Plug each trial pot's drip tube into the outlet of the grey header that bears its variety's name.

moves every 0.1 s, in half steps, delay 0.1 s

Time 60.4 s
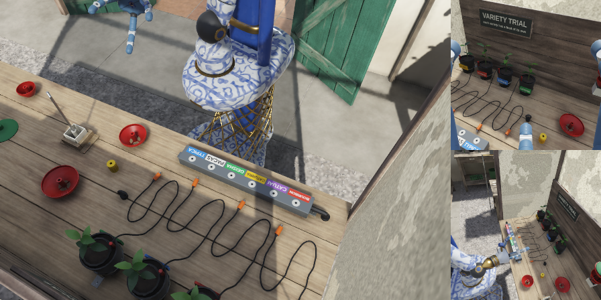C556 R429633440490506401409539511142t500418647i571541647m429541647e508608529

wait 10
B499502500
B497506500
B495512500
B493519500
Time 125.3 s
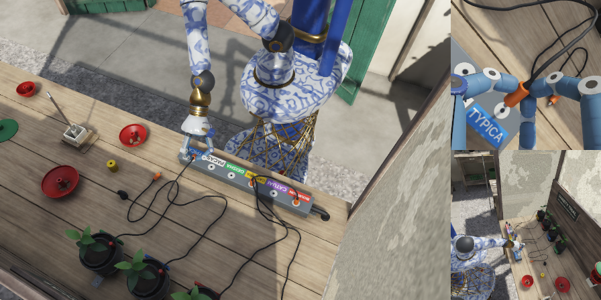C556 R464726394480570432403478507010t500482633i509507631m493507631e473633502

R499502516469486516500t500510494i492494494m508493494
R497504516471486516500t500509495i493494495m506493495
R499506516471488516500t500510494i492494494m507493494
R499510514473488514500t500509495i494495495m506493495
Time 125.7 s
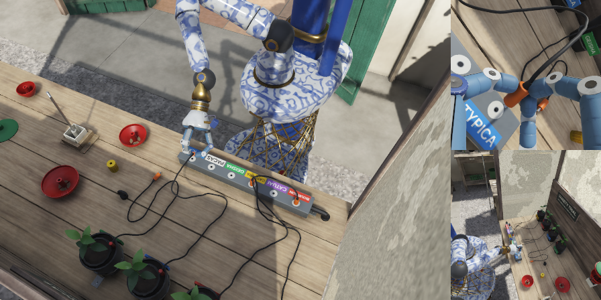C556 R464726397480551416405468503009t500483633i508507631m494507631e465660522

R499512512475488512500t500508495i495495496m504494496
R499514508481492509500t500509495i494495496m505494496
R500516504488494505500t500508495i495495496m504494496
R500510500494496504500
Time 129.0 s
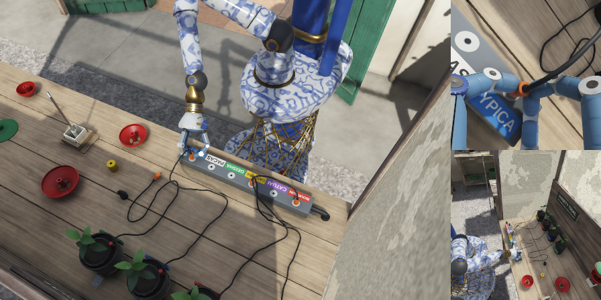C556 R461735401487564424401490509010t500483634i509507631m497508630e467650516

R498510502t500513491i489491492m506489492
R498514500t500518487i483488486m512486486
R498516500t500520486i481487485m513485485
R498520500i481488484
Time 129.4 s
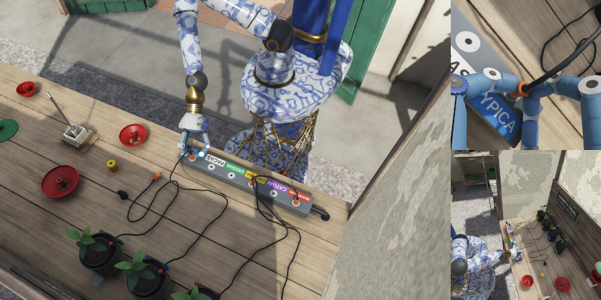C556 R461736401487564424401490508009t500483634i510506630m498508630e466650516

R496522500
R494520500t500519487m512486485
R492518499
hold
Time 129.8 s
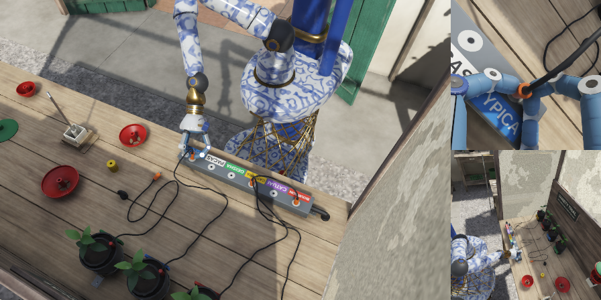C556 R462737401487564424401490508008t500484632i510506630m498508629e466652516

hold
hold
hold
R492510499t500517489i482489486m511487487
R490504499t500515491i484490489m509488489
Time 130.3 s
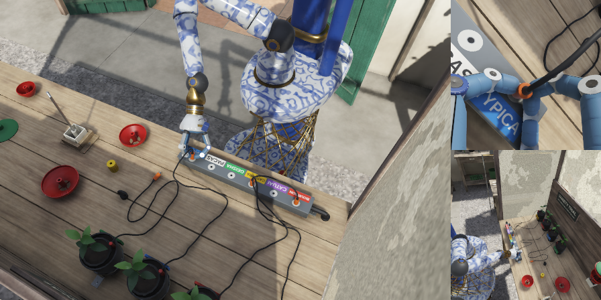C556 R462737401487564425401490508008t500484632i510506630m498508629e466651516

R490500499t500514492i486491491m507489491
R492498499t500511495i490494494m506493494
R492498499t500504498i497498498m503497498
R494498500t500500499i501500499m501500499
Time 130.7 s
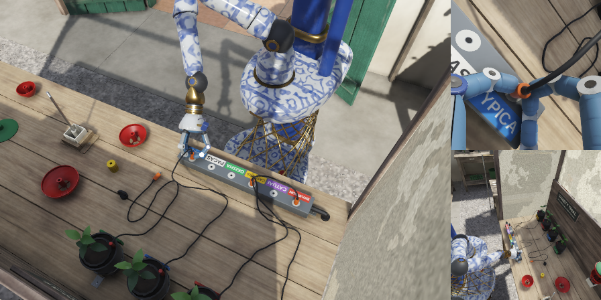C556 R461736401487565425401490508008t500482633i508506631m497507630e467650516

R496494502t500500499i502500499m501501499
R498490502t500500499i502500499m500501499
R500490502t500499499i502500499m499501499
R500490502
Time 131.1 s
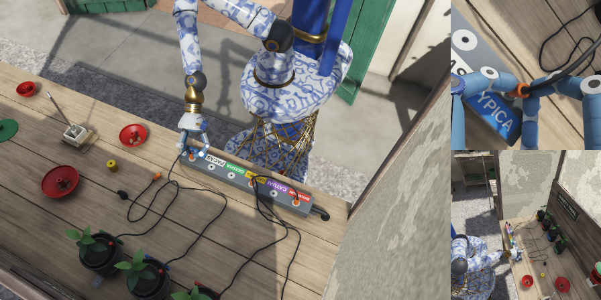C556 R460735402487564425401490509013t500480633i511507631m496509630e468648516

R500492502t500499499
Rm498500500
Rt500502500i502501501m492501501
Rt500503500m491501502
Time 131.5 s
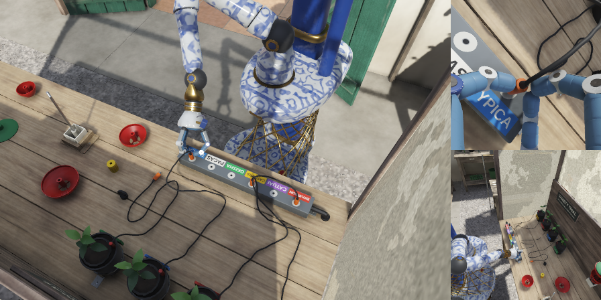C556 R460734402487564425401489509015t500479632i512508630m495509630e468647516

Ri502501502
Rt500502500
Rm498500501
hold
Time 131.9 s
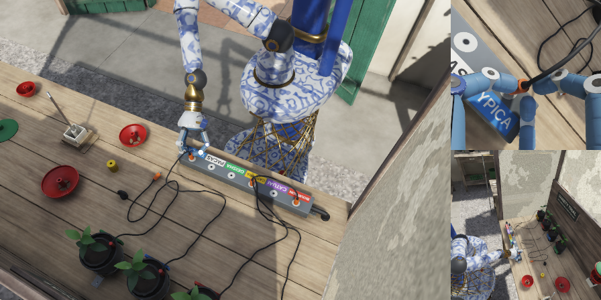C556 R460734402487564425401489509018t500482632i514509632m487510632e468647516

Rt500501500
R500502498i498499500m501498500
R504502494i496497500m503497500
R509502493
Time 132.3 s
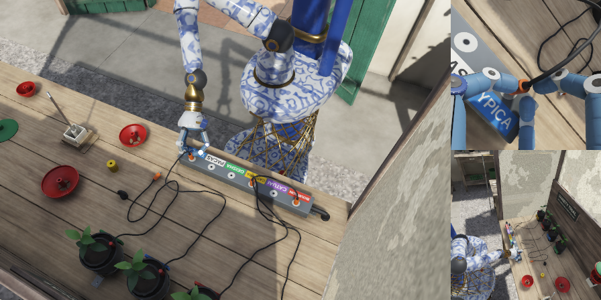C556 R461734402487564425401490509017t500482633i514508632m486509632e468647516

R506502494i501500500m503497500e494514502
Rt500502499i499499499m501498500e496512504
Rt500505497i495497496m504496497
R502502498t500504498i495497497m502497498
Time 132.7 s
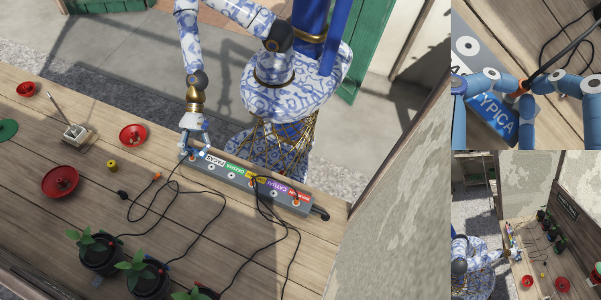C556 R461734401486564425401489509014t500483633i512507632m489508632e467649516

R502504498i497498498
Ri497498498m503496497
R500506498t500505497i496497498m503495497
R500508498i495497497m503494497
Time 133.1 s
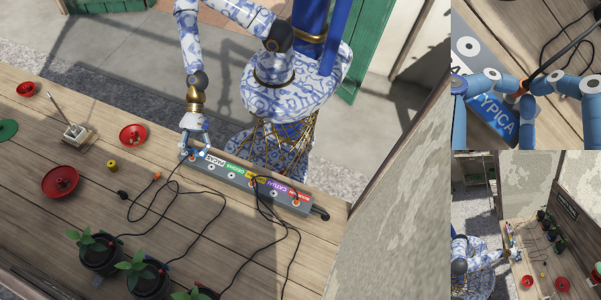C556 R462734401487564425401489509013t500483632i511507632m489508631e467649516

hold
Rt500506497i491495494m502494498
Rt500506496i489494492m501496499
Rt500506496i488492490m501500500
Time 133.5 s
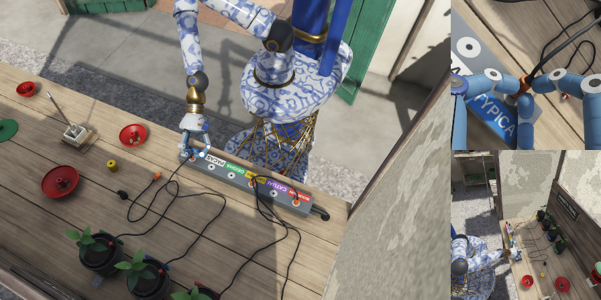C556 R462735400487564425401489508010t500484632i513508633m492503628e467650516

Rt500507496i487491490m501501501
R500504504i488491490m502501501
R497504508
R497504510
